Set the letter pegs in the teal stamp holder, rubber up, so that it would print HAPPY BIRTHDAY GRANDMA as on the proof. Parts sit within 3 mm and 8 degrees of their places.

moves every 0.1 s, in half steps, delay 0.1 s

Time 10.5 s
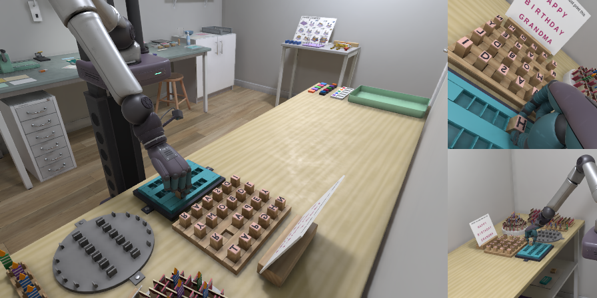C531 R474616388502600499576498435006t515532624i515562625m506545563r490543555l478542551e404495430

R498498502t500498500i500502500
R498494502t500496500i500504500
R498484502
R500470502
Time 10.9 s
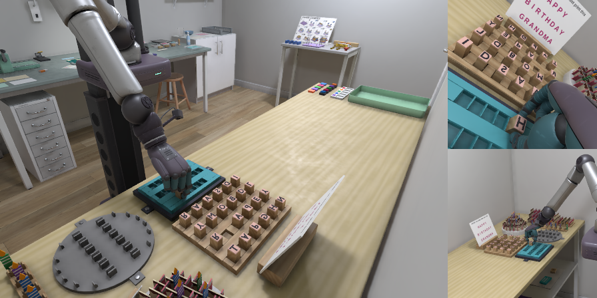C531 R474615387501600499576498435012t514528624i515566625m506545563r490543555l478542551e405494431

R506460498t500498500m500499504r500499502l500499501
R515460489m500498507r500498506l500499503
R530472474m500499508r500499504l500499503
R547486458500498502500m500500506r500499507l501498506
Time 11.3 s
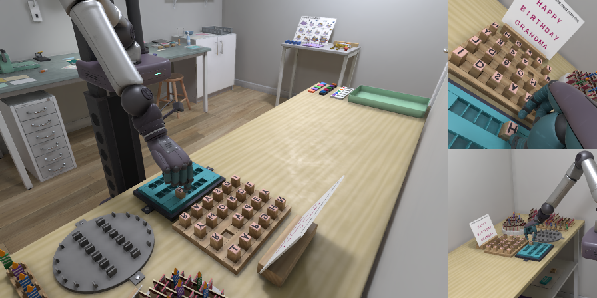C531 R476609386501600499576498435013t514527624i515567625m507543569r490541560l478541554e409488434

R565496441m500501504r500499505
R578498430m500500502r500499505l501499504e623524512
R586498424500498500500m500500502r500500502
R588496425r500500501
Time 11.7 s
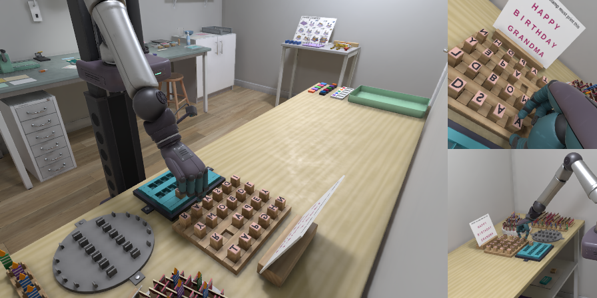C531 R487609376500600500577500436013t514527624i515567625m507543573r490540565l479539559e423490435

R588496423
R586496422
R584498424500498500500
R580500428
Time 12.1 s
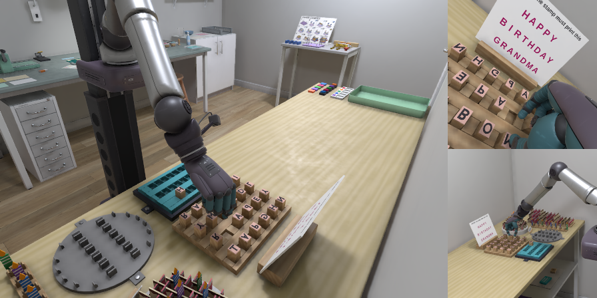C531 R504609360500600500578500437013t514527624i515567625m507543574r490540566l479539559e446504437

R569506439
R554514452
R534524473498500500500
R517532485
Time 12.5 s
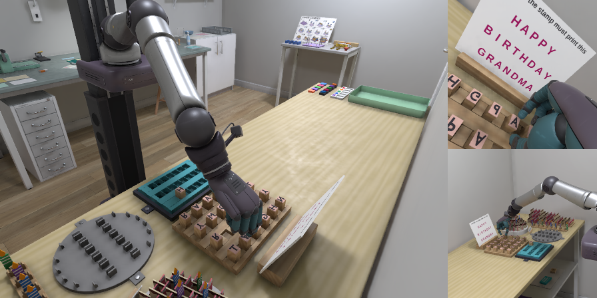C531 R515611350500600501578501438013t514527624i515567625m507543574r490540566l479539559e453522436

R506532496
R500528500
hold
hold
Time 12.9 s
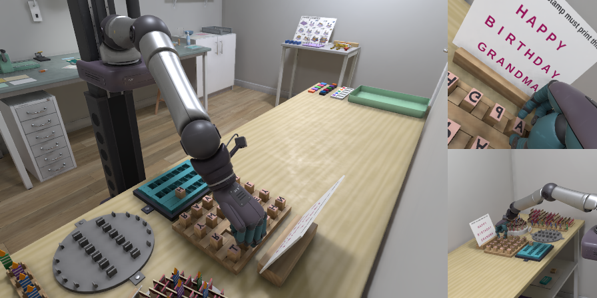C531 R516617350500600500578500438013t514527624i515567625m507543574r490540566l479539559e454527435

R498498500
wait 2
Rt501504501i500495500
hold
Rt500504500i500495500
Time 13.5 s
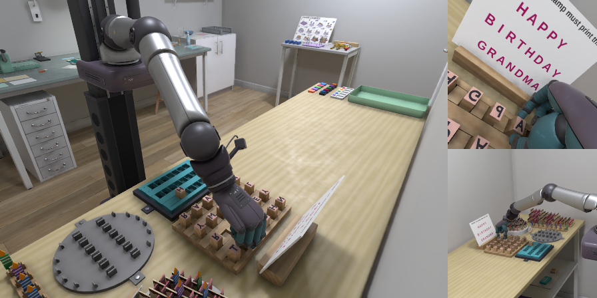C531 R516617350500600500578500438010t515529625i515564626m507543574r490540566l479539559e453528435

Rt500501500i500498500
Rt502516495i503484495m500500499r500500499l500500499
Rt504531487i506470486m500500497r500500497l500500498
Rt505540480i508462478l501500497
R498486502m500500497r500500497
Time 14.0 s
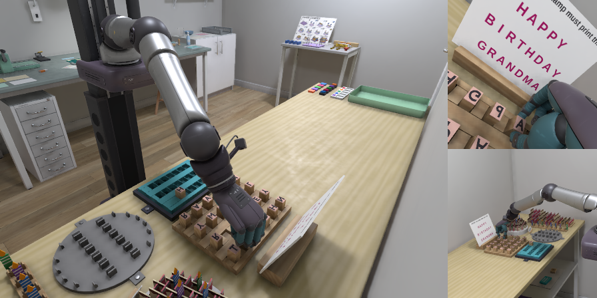C531 R516617350500600500578500438006t515531624i516562625m507543573r490540565l479539558e453528435

R498470502t505539480i508462478m500500497r500500497l501501497
R498450504m500500497r500500497
R496438506m500500497r500500497l500500498
R487440517m500500497r500500497l500500498
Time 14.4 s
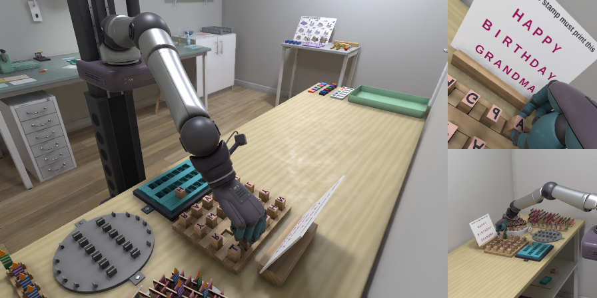C531 R516611350500600500578500438005t515532624i516562625m507543568r490540560l479540554e453522436

R472450530
R452470552m500500497r500501498l500501498
R432486571
R419496590e445394514
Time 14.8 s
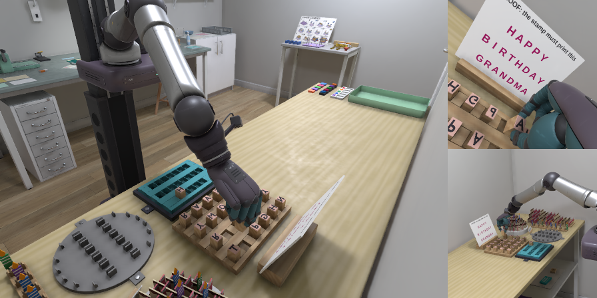C531 R512604354500600500578500437005t515532624i516562625m507544565r491541558l479540552e451510437

R410498597m500501498r499501499l500501499e427400510
R408500603e411412505
R406500603e396426500
R408502603r500501499l500501500e388442497
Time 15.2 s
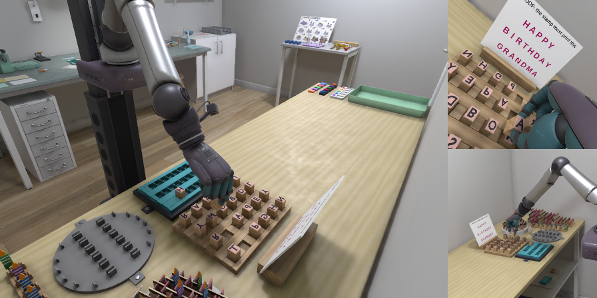C531 R495603372500600499578499437006t515532624i516562625m507544563r490542557l478541551e433488439

R412502597
R425504584
R443504566
R465504541
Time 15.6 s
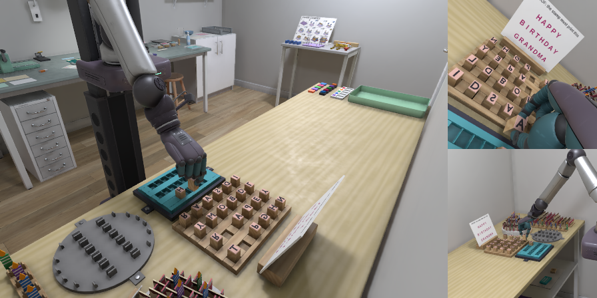C531 R482604387500600499578500437006t515532624i516562625m507545562r490543556l478542551e418483439

R482506523
hold
hold
hold
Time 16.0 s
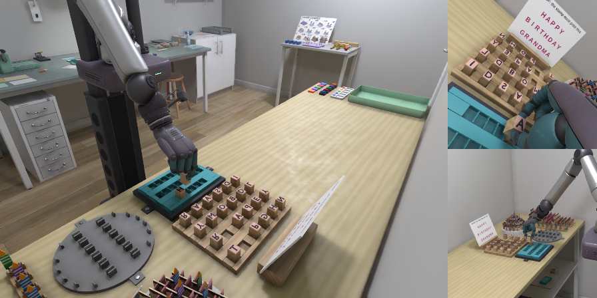C531 R478605392500600500578500438006t515532624i516562625m507545562r490543556l478542551e410483438

hold
R498510500
R498522500498500498500
R498532500498502498500
R498534500
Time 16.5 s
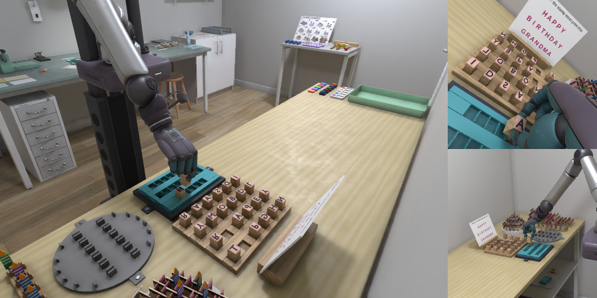C531 R478607392500600500578499438006t515532624i516562625m507545562r490543556l478542551e408486435

R498530502
R498528502
R500524502
R500524500
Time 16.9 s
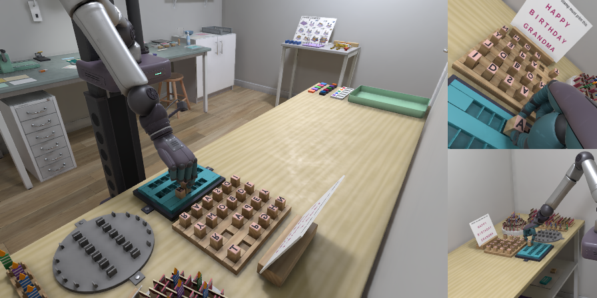C531 R477612392501600499578499437006t515532624i516562625m507545562r490543556l478542551e406491433

R500524502
R498526502
hold
R498514502
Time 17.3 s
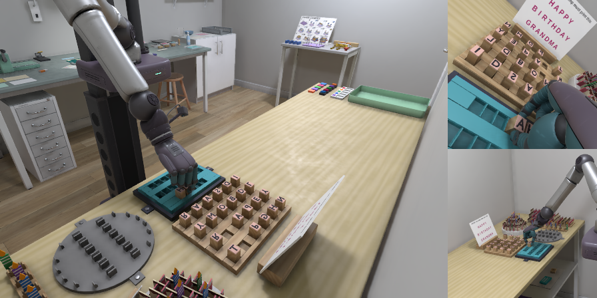C531 R478616392501600499578499437006t515532624i516561625m507545562r490543556l478542551e405495430

hold
hold
R498506502t502521493i503479492
R498500502t500501500i500499500
R498498502t500498500i500502500
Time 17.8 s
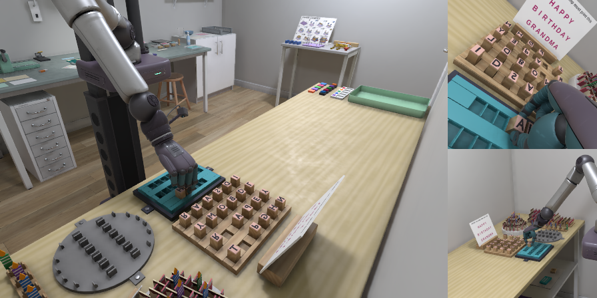C531 R478616392501600499578498437007t515531624i515562625m507544562r490543556l478542551e406494430

R498496502t500496500i500504500
R498484502t500496500i500504500
R498470500t500497500
R504460496i500501500m500499504r500500503l501498502
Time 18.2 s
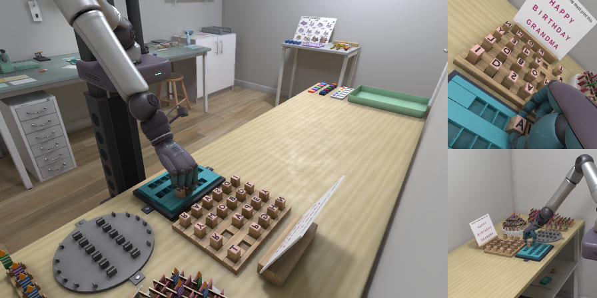C531 R478615392501600499578499437012t515528624i515566625m507544562r490543556l478542551e406494431

R515460491m500498507r500499504l500499502
R534472477m500498507r500497504l500498505
R551486462m499500505r500498505l500499503
R570496447m499501504r500499505l501498504
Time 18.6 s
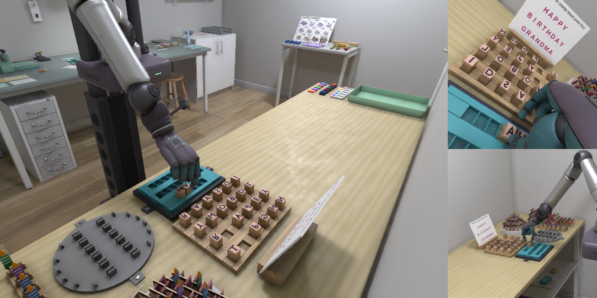C531 R481609389501600499578499437013t515526624i515567625m507542569r490540560l478540555e415488435

R583498438m499501504r500500504l501499503
R589498433m500500502
R592498431500498500500m500501502r500500502l500500502e634542529
R592498431e626556528
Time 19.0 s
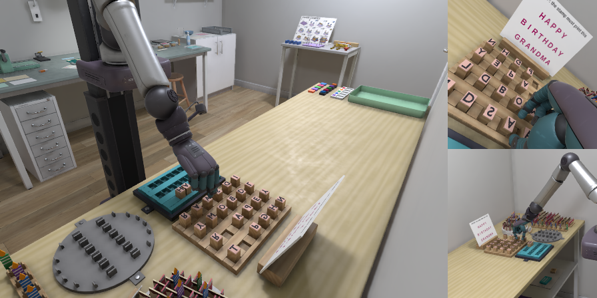C531 R493609379501600500578499437014t515526624i515567626m506543573r490540565l479539558e431490437

R594496431e614570525
R591496433e593584515
R587498437e576594508
R572506445e556596502
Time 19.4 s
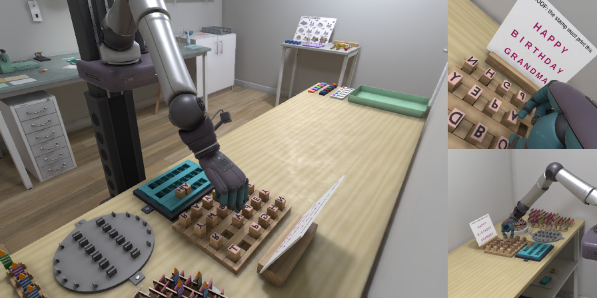C531 R510609367501600500578500438014t515526624i515567626m506544574r490540566l478539559e451502441

R557514458e536590497
R534526475500500500500e519576493
R517532487
R504534496
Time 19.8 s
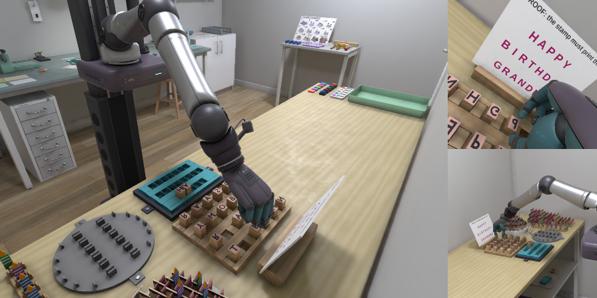C531 R521611358500600500578500438014t515526624i515567626m506544574r490540566l478539559e459517441

R500528500498500500500
hold
hold
hold
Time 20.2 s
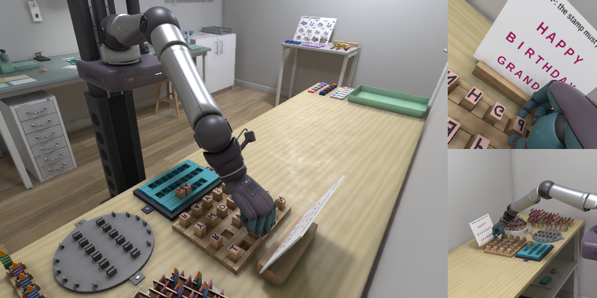C531 R522616358500600500578500438014t515526624i515567626m506544574r490540566l478539559e459522440

R498500502
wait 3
Rt500504500i500495500
hold
Rt500504500i500495500
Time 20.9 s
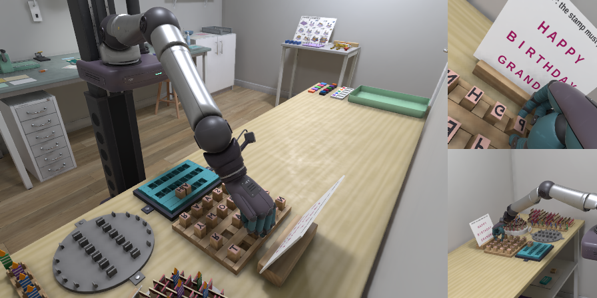C531 R522617358500600500578500438011t515528624i515565626m506544574r490540566l478539559e459523440

Rt500501500i500496500
Rt501514496i502485495m500500499r500501498l501501499
Rt503529489i505471487m500500497r500500497l501501498
Rt505540480i508463478r500500497l501500497
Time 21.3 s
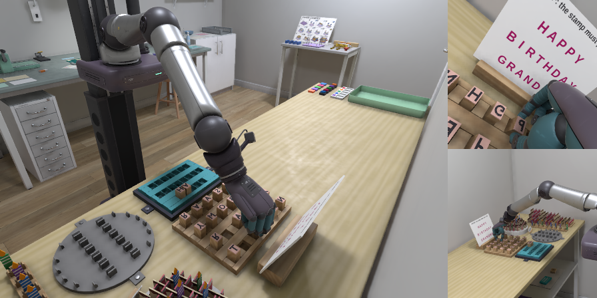C531 R522617358500600500578500438008t515530624i515561625m506544574r490540565l479539559e459523440

Ri507464479m500500497r500500497l501500497
R498490502t506539480i507463478m500500497r500500497
R498478502m500500497r500500497l500500498
R498460502m500500497r500500497l500500498
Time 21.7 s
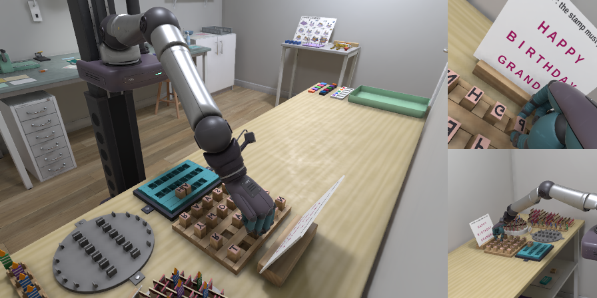C531 R522616358500600500578500438006t515531624i516561625m506544570r490540561l479539555e459522440

R498444502
R491438507t506538481m500500497r500501497l500501498
R479444518
R459460537m500500497l500501498
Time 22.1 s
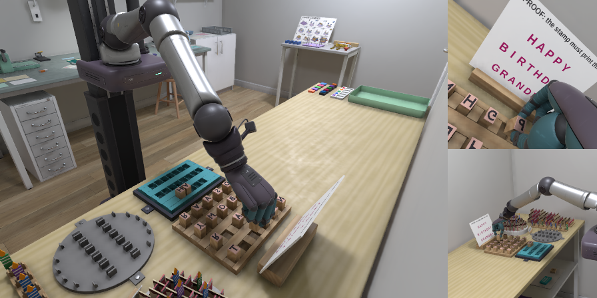C531 R521609358500600500578500438006t515532624i516561625m506544567r490540559l479540553e459516441

R438478555m500500497r499501499
R420492574
R407498585
R403500593m500501499r500501499l500501499
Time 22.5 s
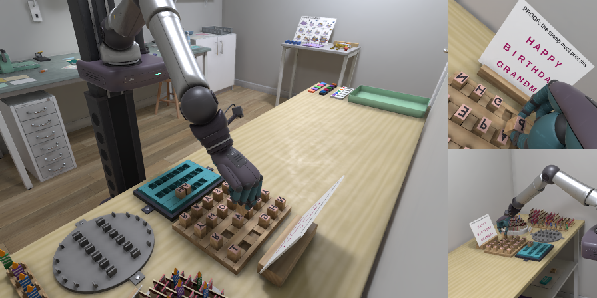C531 R512604366500600499578500438006t515532624i516561625m506544563r490541557l479541551e453500443

R400500595502500500500
R400500595
R403500591
R413502582
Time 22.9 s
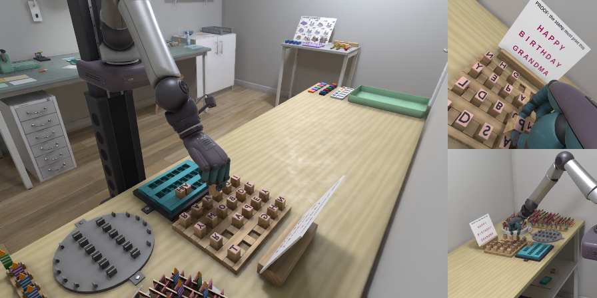C531 R496604382500600499578499438007t515532624i516561625m506545562r490542556l478542551e434486441

R428504569
R450504548
R472506530
R487506513
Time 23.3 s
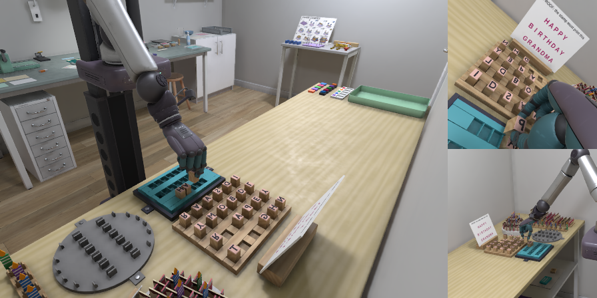C531 R482604395500600500578500438007t515531624i516561625m506545562r490542556l478542551e412482438

R496504506
hold
hold
R500508502500502500500
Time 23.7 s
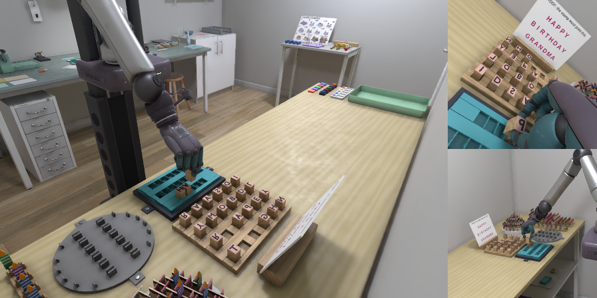C531 R481605396500600500578500438007t515532624i516561625m506545562r490542556l478542551e412483438

R500520502500504500500
R500532500e482538473
R500534500498504500500e478542470
R500532500e480540474
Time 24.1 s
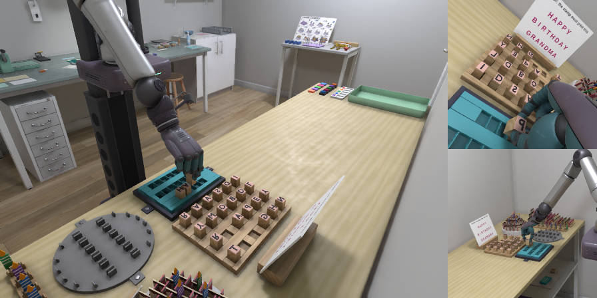C531 R481610396500600500577500436007t515532624i516561625m506545562r490542556l478542551e410488434

R500528502e487532481
R500524502e491528483
R498524502e493526483
R498524502e493526485
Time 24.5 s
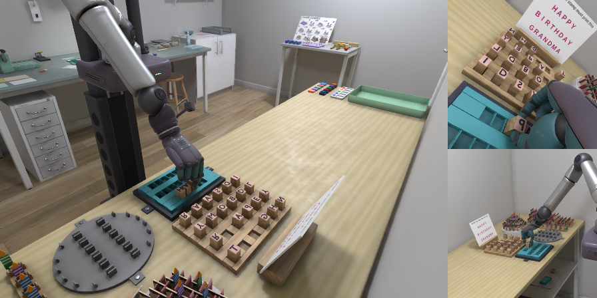C531 R481614396500600499577500436007t515532624i516561625m506545562r490542556l478542551e408493431

R498524502e493528485
R500518502e495522490
R498512502e496514494
Re498512494
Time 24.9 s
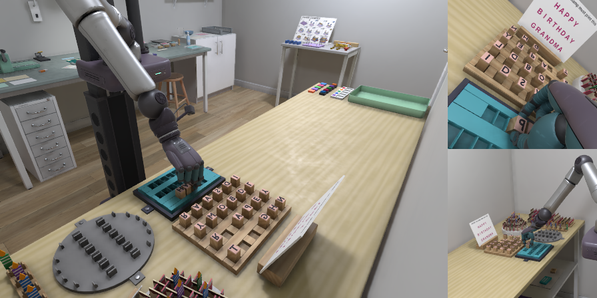C531 R481616396500600499576499436007t515531624i516561625m506545562r490542556l478542551e407495430

hold
hold
R498506502t505530487i505471486r500501500
R498500502t502511497i502489497r500501500
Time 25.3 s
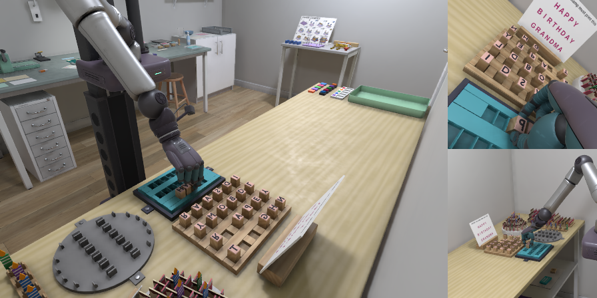C531 R481616396500600499577499436007t515531624i516561625m506545562r490542556l478542551e407495430

R498498502t500499500i500501500r500499500
R498494502t500497500i500503500r500499500
R498484502t500496500i500504500
R500470500i500503500
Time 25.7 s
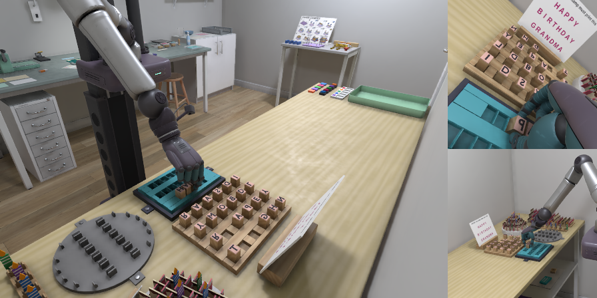C531 R481616396500600500577500436011t515528624i516564625m506545562r490542556l478542550e407494430

R506460498t500497500m500500501l500500501
R515460493t500499500i499501500m500499505r500498503l500499503
R534472481m500499506r500499506l501497504
R552486470m500500506r500499505l500499504
